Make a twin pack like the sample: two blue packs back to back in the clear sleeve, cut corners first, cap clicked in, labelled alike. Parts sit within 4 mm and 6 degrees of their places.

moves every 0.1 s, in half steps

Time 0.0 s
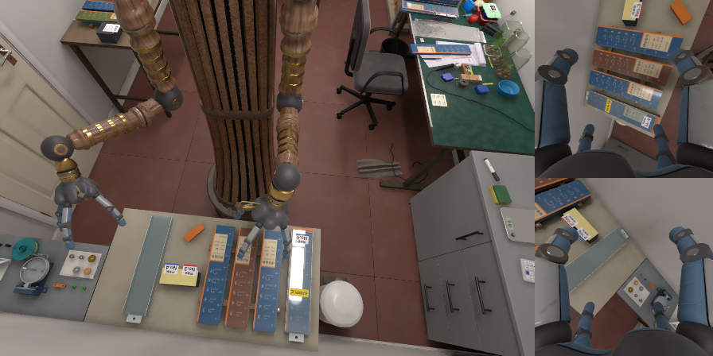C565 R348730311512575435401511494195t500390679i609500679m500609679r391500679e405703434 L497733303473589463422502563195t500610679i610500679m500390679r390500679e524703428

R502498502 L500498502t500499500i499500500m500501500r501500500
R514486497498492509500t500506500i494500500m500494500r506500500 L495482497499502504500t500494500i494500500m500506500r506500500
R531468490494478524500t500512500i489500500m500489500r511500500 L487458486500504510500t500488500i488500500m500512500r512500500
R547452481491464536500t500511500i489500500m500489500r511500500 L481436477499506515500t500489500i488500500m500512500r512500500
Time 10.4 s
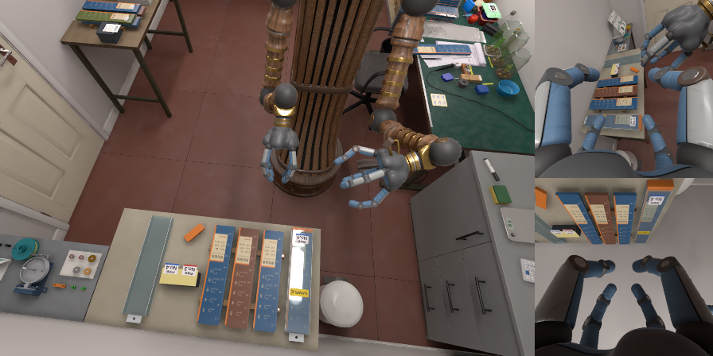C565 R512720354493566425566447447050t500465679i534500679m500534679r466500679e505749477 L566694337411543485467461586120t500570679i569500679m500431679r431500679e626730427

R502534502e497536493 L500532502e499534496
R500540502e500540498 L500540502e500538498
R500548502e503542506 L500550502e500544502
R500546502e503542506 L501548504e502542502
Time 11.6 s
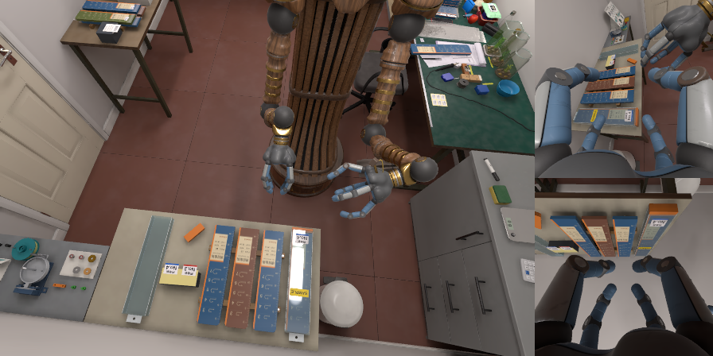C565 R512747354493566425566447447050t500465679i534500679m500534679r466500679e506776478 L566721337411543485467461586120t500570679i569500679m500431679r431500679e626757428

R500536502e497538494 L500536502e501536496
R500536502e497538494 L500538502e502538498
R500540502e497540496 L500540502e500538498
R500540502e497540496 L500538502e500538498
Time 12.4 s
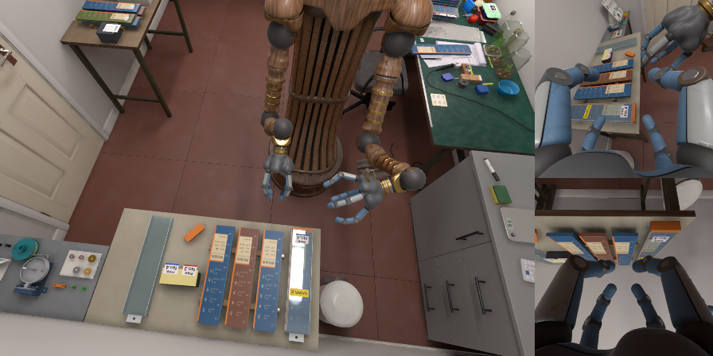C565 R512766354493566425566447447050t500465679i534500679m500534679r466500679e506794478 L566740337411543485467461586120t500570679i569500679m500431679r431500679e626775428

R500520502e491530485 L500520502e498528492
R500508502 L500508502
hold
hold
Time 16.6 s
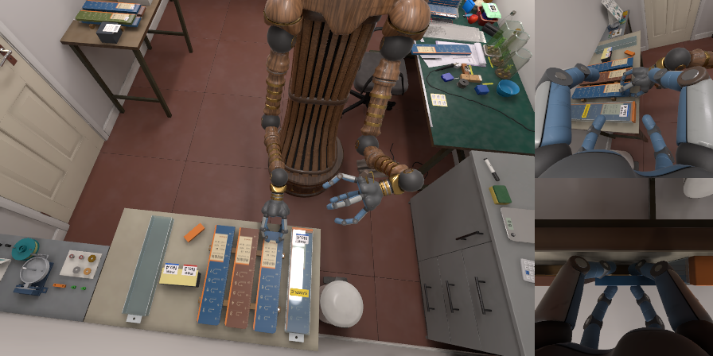C565 R510807318491553415567440456046t500467678i525500679m499532679r468501679e507798478 L566742337411543485467461586120t500570679i569500679m500431679r431500679e626778427

Rt500511496i485500491m501483493r518499492
R500498502t500514494i479501488m501477489r523499489
Rm502480490
R500498502500500500500m504484492r517495492
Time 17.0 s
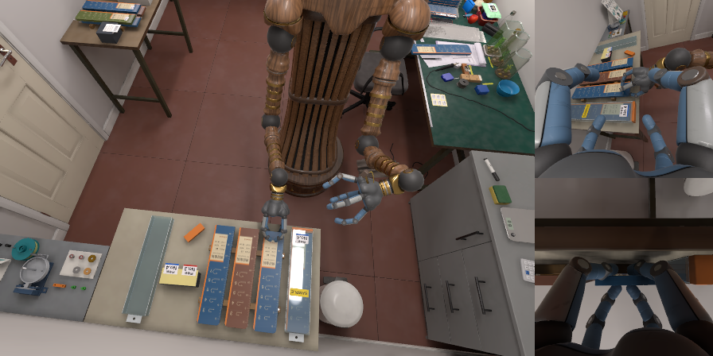C565 R510807318491551415566439457032t500472677i523498678m495524676r476505676e507798478 L566742337411543485467461586120t500570679i569500679m500431679r431500679e626778427

R501490506488500502500i480502488m507487494r514493493
R502482510474500503500m508489494r513491493
R502478512468500504500r512491494
R500476512466500505500i482504490m509492496
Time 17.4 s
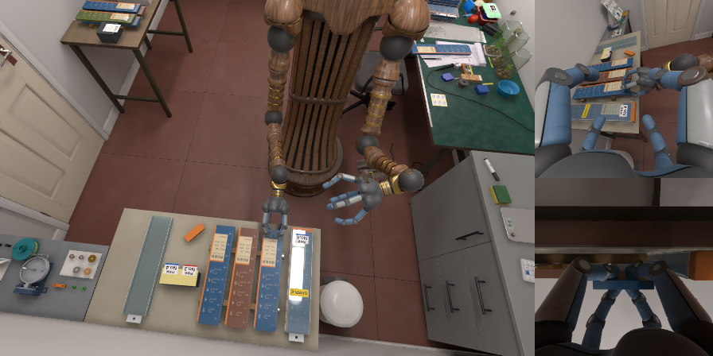C565 R510803319490536407568434467025t500476675i519496676m496520674r479503675e511801486 L566742337411543485467461586120t500570679i569500679m500431679r431500679e626778427

R500474512464500503500i484505491r510493495
R500474510464502503500m508494497r509493495
R500476510464502503500i486506492
R502476510466500503500i487506493m508493497r510494495
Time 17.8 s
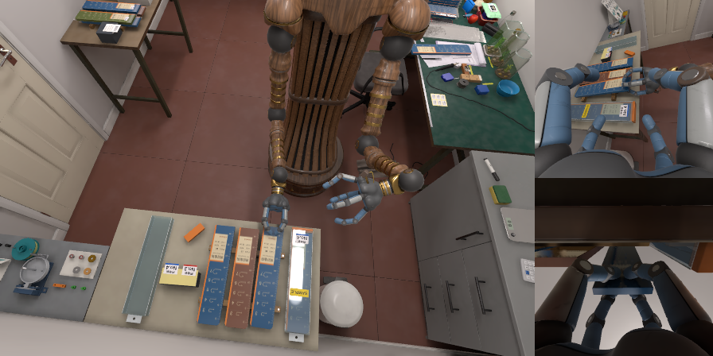C565 R510797321489507401569429487022t500479674i516496674m497520674r479502675e516802494 L566742337411543485467461586120t500570679i569500679m500431679r431500679e626778427

R494474520469500500500m508493496
R482472532475500495500t500502499i488507494r510494494
R478476535482498491500
R479482530490498492500m509492495
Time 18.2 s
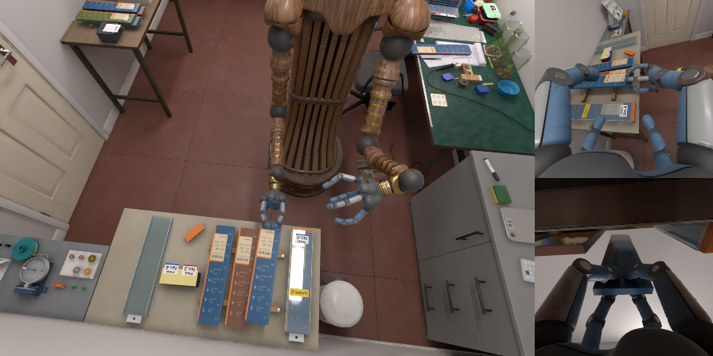C565 R507792326490493401567426499022t500479674i516497674m497520675r480502675e519803500 L566742337411543485467461586120t500570679i569500679m500431679r431500679e626778427

R479484527497500493500i488507493r510493494
R478486525498500492500
R478486525498498492500i488508493
R478486525498498492500
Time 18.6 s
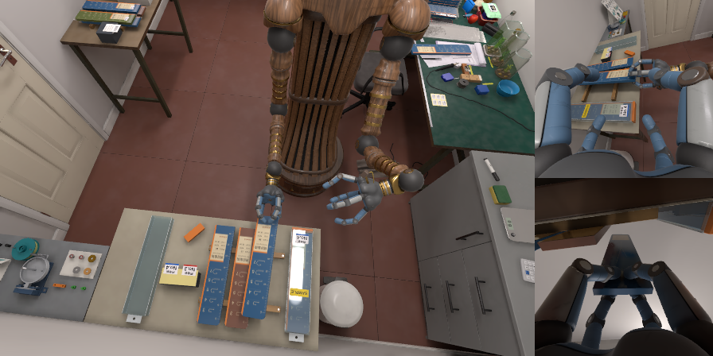C565 R503789331490492401562421500022t500479674i516497674m497520675r479502675e519803505 L566742337411543485467461586120t500570679i569500679m500431679r431500679e626778427

R476486525497498493500m510492495e501502516
R470482532496500489500
R460478545497500484500i488509493
R464478548497498482500r510493494
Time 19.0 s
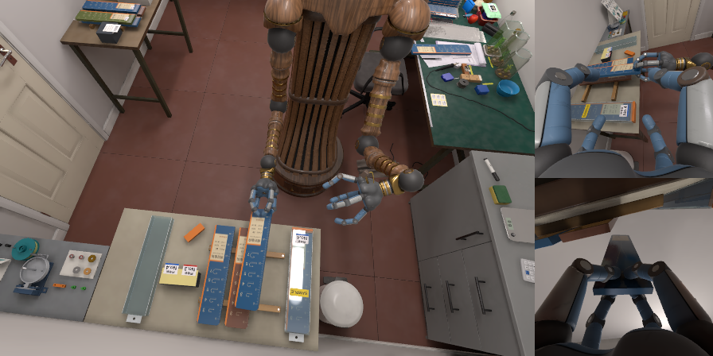C565 R496785339490492401554416502022t500479674i516497674m497520675r480502675e519803511 L566742337411543485467461586120t500570679i569500679m500431679r431500679e626779427

R456476555495498476500
R442474566496498468500m511492495r510492494
R435476574494496458500
R433482574492494451500i488510493
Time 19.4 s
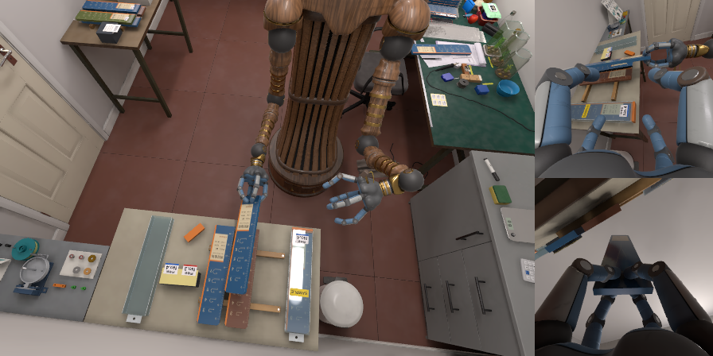C565 R484781352490492401533406504022t500479674i516497674m498520675r480501675e515802523 L566742337411543485467461586120t500570679i569500679m500431679r431500679e626779427

R431488573491494443500e480490553
R428490571492494436500e487488549
R428490571491494434500
R430492571489494435500
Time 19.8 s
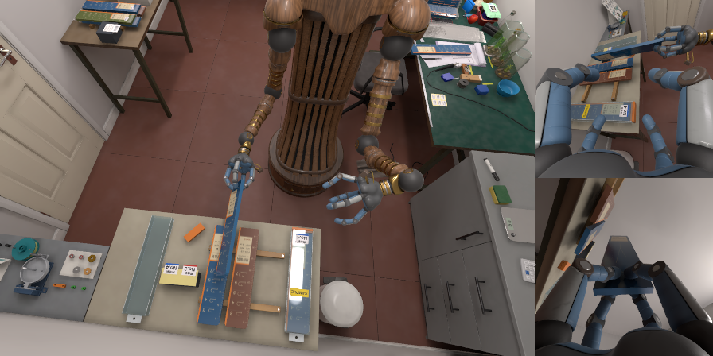C565 R466779370490491401479403511022t500479673i516497674m498520675r480501675e511799535 L566742337411543485467461586120t500570679i569500679m500431679r431500679e626778427

R428494571489494435500i488510493m512491494
R428494571491494434500i488511493
R428496571491494434500r510491494
R428498571491494434500
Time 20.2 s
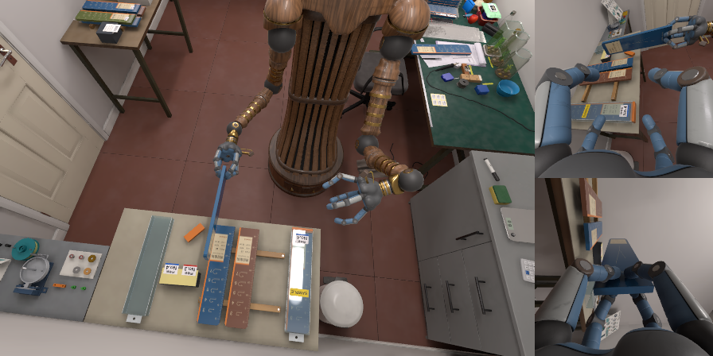C565 R450779386490490401433427514022t500479674i517497674m498520674r480501674e511797544 L566742337411543485467461586120t500570679i569500679m500431679r431500679e626778427

R428500569492494436500
R428502569492494438500
R426504569492494438500i488512493
R426506568492494438500r509491495
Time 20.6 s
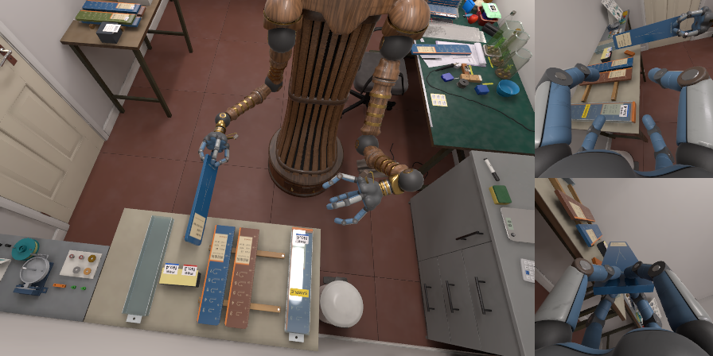C565 R433780402490490401406469513022t500479674i517497675m498520674r480501674e512796547 L566742337411543485467461586120t500570679i569500679m500431679r431500679e626778427

R426506568492494440500
R426508568492494440500e482498501
R428508569492494440500
R428510569493494442500
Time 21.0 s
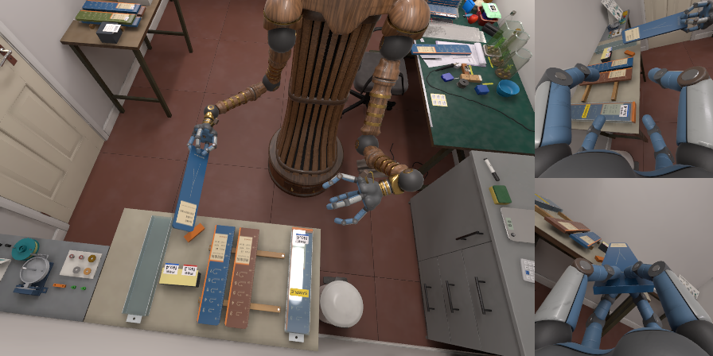C565 R418782415490489401401510509022t500478674i517497675m498520674r480502674e508795548 L566742337411543485467461586120t500570679i569500679m500431679r431500679e626778427

R430516571496496446500
R432524570496496450500e470492512
R437532571496498456500i487513492r509490495e468490514
R440538571497498462500
